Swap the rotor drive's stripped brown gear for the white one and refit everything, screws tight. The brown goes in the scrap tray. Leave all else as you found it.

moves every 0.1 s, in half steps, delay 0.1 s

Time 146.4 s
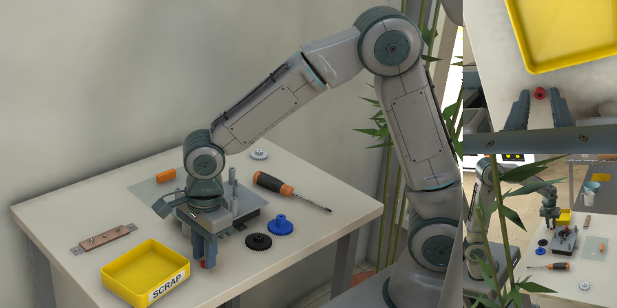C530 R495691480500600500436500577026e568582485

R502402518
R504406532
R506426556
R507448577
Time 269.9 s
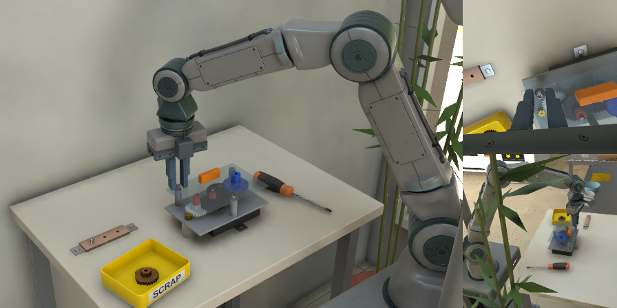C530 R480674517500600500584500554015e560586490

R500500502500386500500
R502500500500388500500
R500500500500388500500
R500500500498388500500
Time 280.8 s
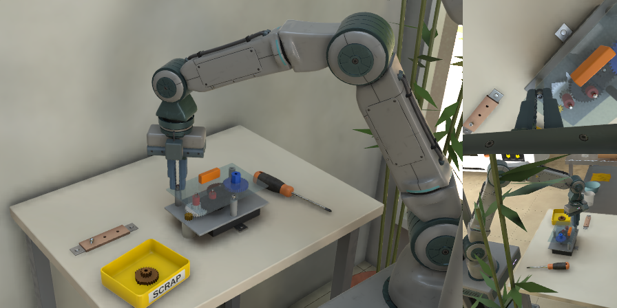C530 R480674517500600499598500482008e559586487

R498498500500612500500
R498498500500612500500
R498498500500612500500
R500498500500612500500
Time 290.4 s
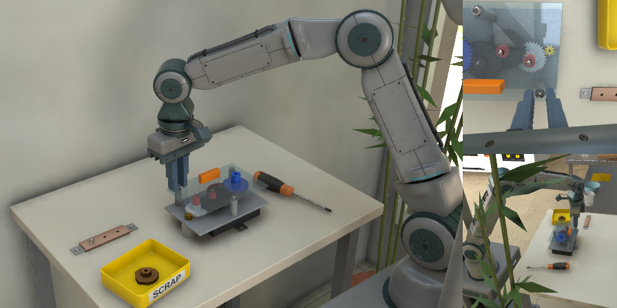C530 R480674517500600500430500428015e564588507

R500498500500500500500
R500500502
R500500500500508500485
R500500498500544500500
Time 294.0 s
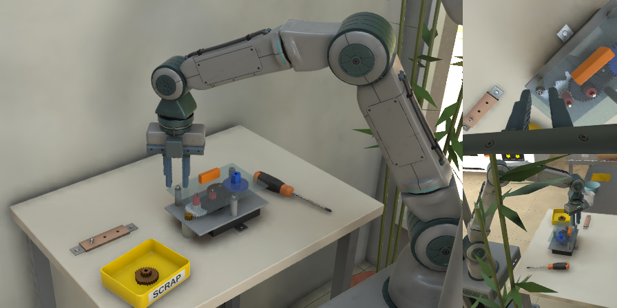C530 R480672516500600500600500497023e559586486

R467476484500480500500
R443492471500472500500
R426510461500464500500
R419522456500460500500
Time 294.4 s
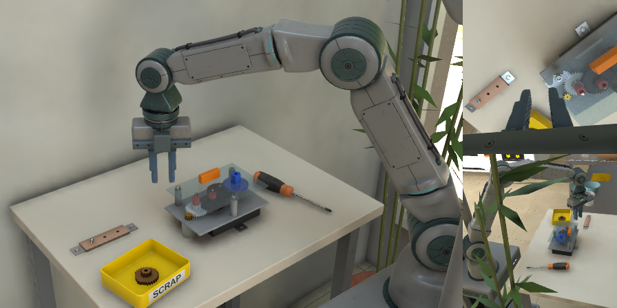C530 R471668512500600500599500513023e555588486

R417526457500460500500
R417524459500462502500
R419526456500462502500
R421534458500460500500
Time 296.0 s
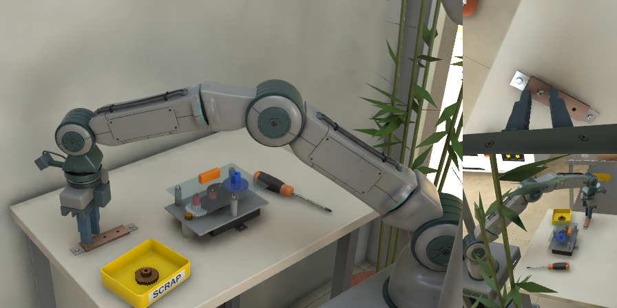C530 R439691495500600500527500596023e526616488

hold
R500504500500504500500
R500508502500506500500
R500510500500508500500
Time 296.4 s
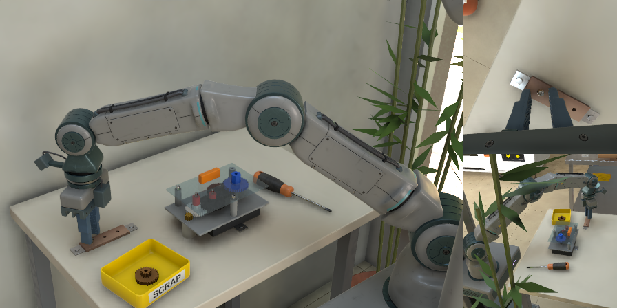C530 R439691495500600500528500596023e526617489

R500508500500508500500
R502506500
hold
hold
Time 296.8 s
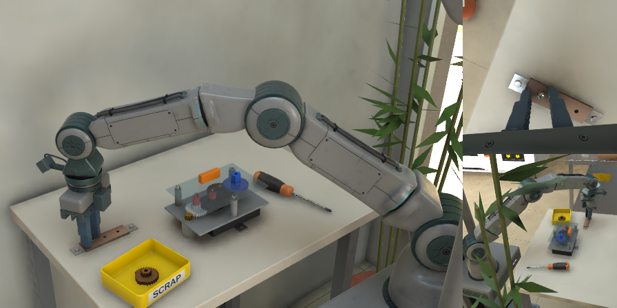C530 R439693495500600500532500595023e525617488

R500498500500500500487
hold
hold
hold
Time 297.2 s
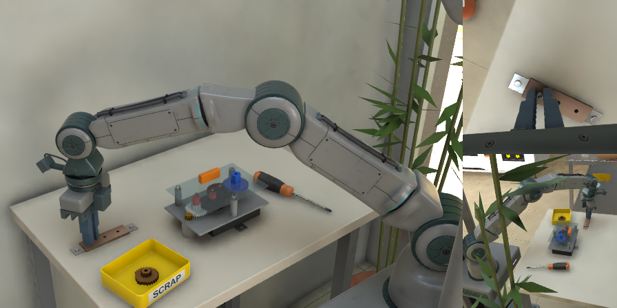C530 R439693495500600500532500595009e526617488

hold
hold
R500500500500500500507
hold
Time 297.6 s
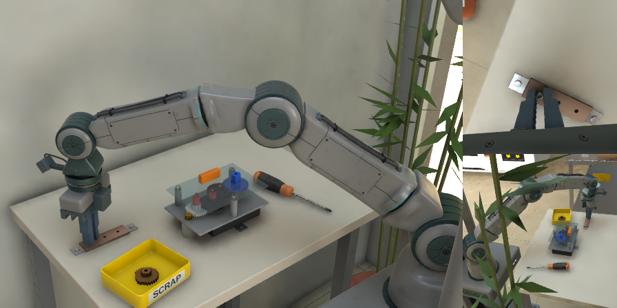C530 R439693495500600500532500595011e526617488

hold
hold
hold
hold
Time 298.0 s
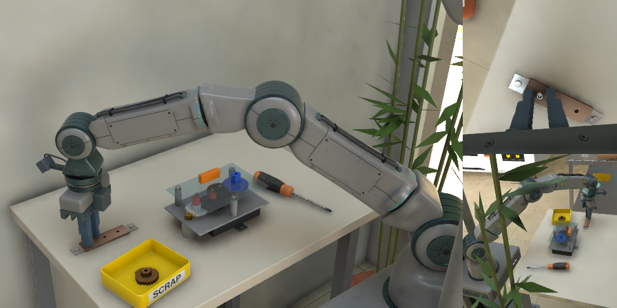C530 R439693495500600500532500595016e525617488

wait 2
R502502500
hold
R500502500
hold
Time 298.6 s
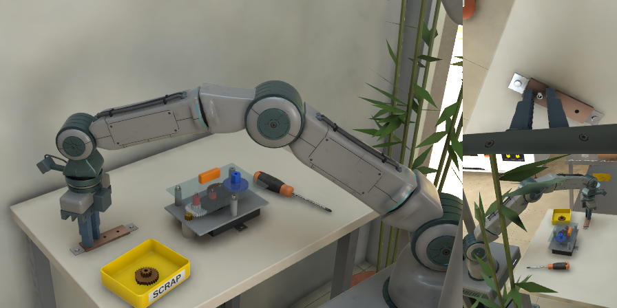C530 R439693495500600500532500595016e526617488

R500500500500500500484
hold
hold
hold
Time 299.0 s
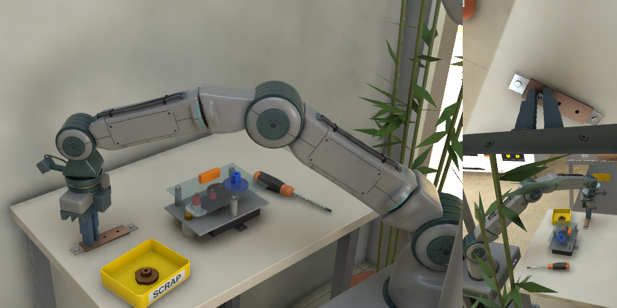C530 R439693495500600500532500595008e525617488

R500492500
R500476500
R502454501500494500500
R507432504500482500500
R522422513500472500500
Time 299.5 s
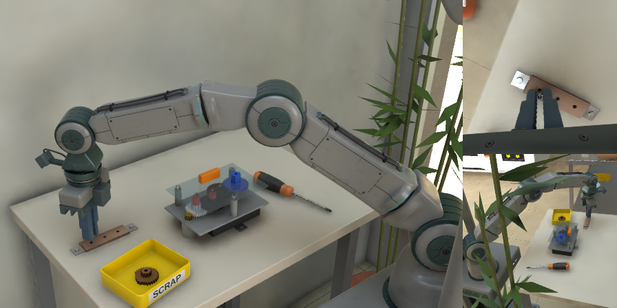C530 R439688495500600500530500595008e526616488

R539426525498466500500
R554438536498464500500
R566454541500462500500
R573468546500462498500
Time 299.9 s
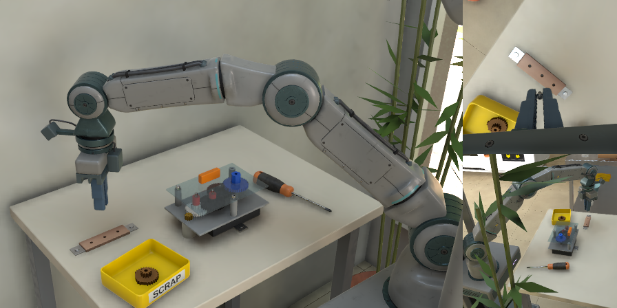C530 R446673500499600500507500600008e534606491

R576476547500462498500
R576482549500462500500
R578484548500462500500
R579484550500462500500
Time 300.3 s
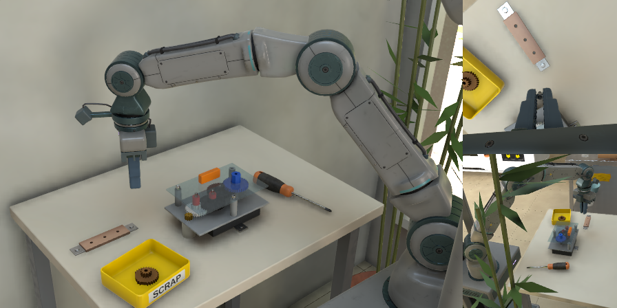C530 R462667509500600500478500598008e549594496

R576484549500462500500
R576484549500462500500
R576484549500462498500
R578484548501462498500
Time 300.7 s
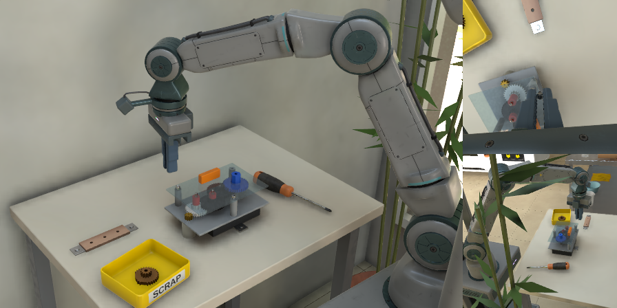C530 R478664520499600500452500588008e563586499

R578484548500464500500
R576488547500462500500
R576496549500462500500
R569512545500464500500
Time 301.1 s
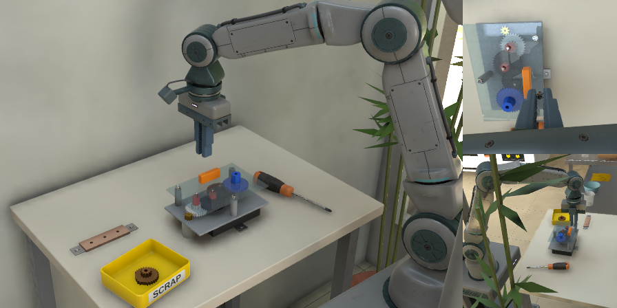C530 R495661531500600500429500571008e575581498

R559528537500468500500
R539538525500472500500
R520536514500480498500
R507526504501474498500
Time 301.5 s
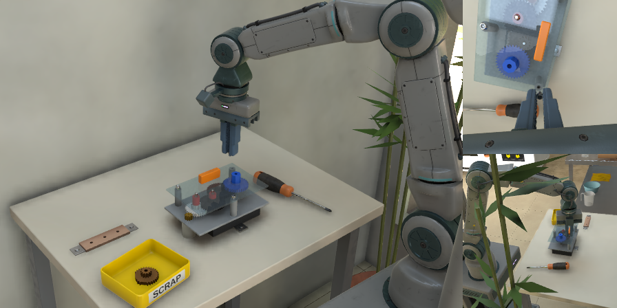C530 R507666538500600499414500552008e582579498

R500512502502456500500
R500502500500442502500
R500500500498438500500
R500500500500450500500
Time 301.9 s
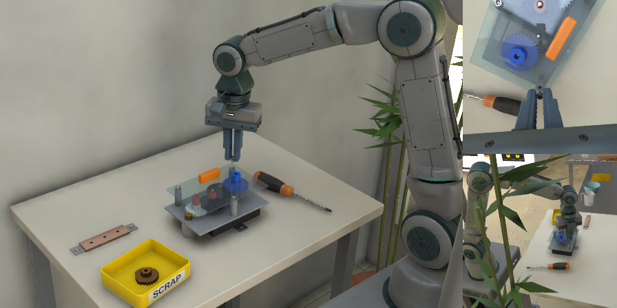C530 R508669539500600500403500524008e581579499

R500500500500476500500
hold
R500500500500500500500
hold
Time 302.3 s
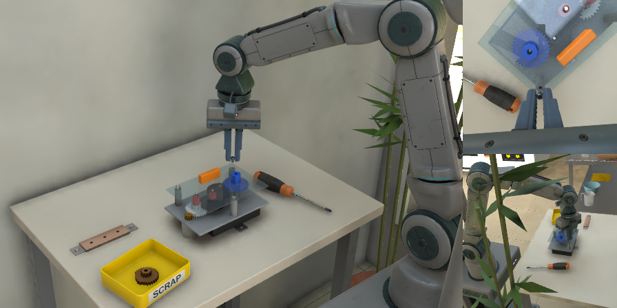C530 R508669539500600500400500502008e582579500

hold
R500502500
R500506500
R500508500
R500506500
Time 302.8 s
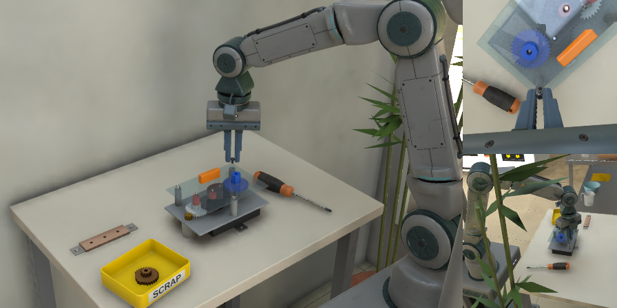C530 R508670539500600500400500502008e582580500

R500506500
R500506500
R500508500
R500508500
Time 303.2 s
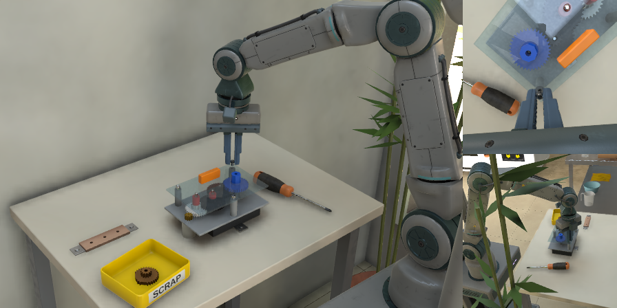C530 R508671539500600500400500502008e581580500

R500508500
R500506500
R502508500
hold
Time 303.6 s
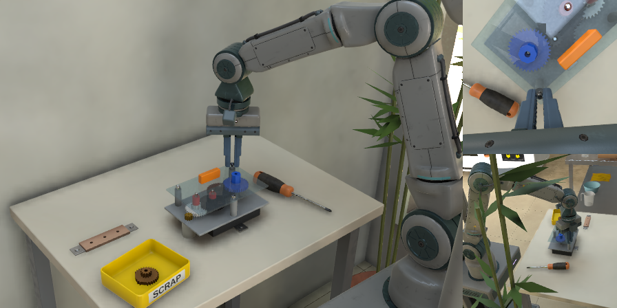C530 R508673539500600500400500502008e581580501

hold
hold
R500504500
R500504500500506500500
R500504500500544500500
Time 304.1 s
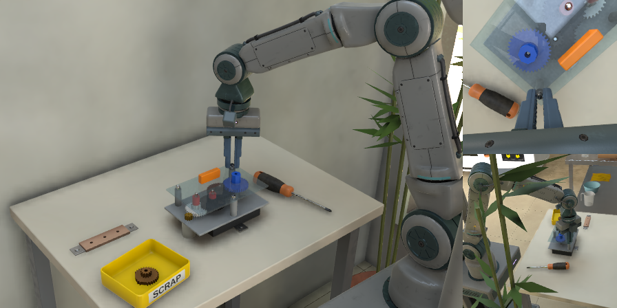C530 R508673539500600500400500502008e581580501

R500504500500584500500
R500504500500602500500
R500504500500606500500
R500504500500606498500
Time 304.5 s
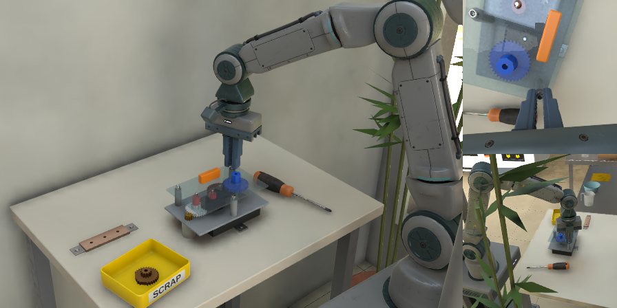C530 R508674539500600500418500557008e580580500

R500504500500608498500
R500504500500608500500
R500504500500608500500
R500504500500606500500
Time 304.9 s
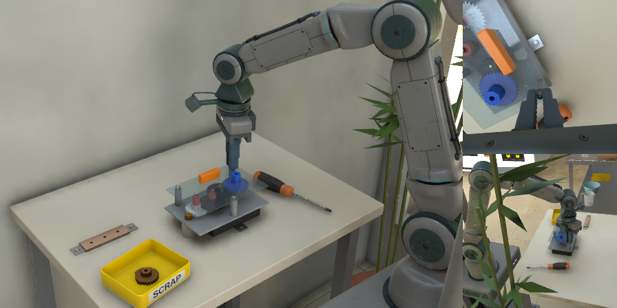C530 R508674539500600500483500598008e579580498

R500504502500606500500
R500504502500608500500
R500504502500608498500
R500504502500608498500
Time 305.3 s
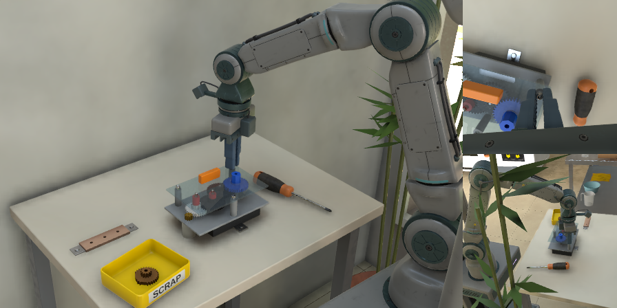C530 R508674539500600500557500582008e578580496

R500504502500608500500e490500486
R500504500500608500500
R500504500500606500500
R500504500500606500500
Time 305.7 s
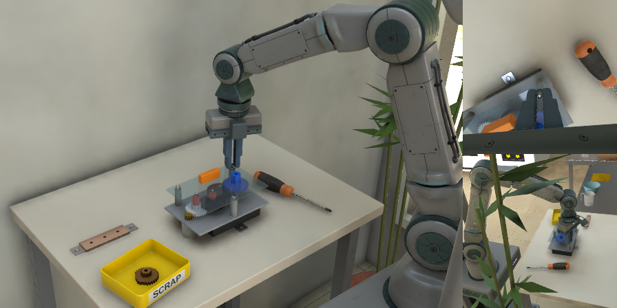C530 R508674539500600500598500518008e576580494

R500504502500608498500
R500504502500608498500
R500504500500608500500
R500504500500608500500
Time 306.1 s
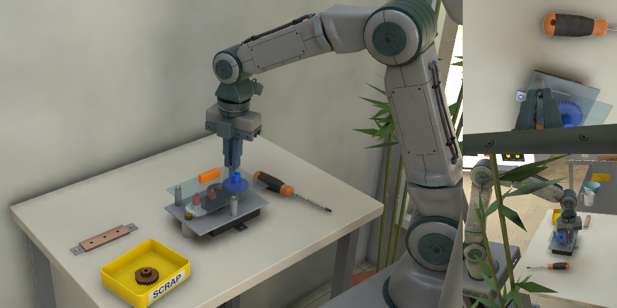C530 R508674539500600500583500444008e575580492

R500504500500606498500
R500504500500606498500
R500504500500608500500
R500504500500608500500
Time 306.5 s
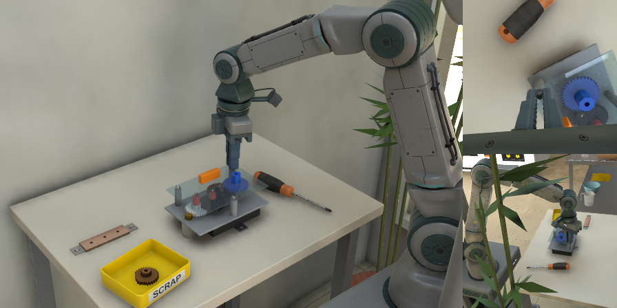C530 R508674539500600500519500402008e574580491

R500504500500592498510
R500504500500518498507
R500502500500438500500
R500502500500396502500
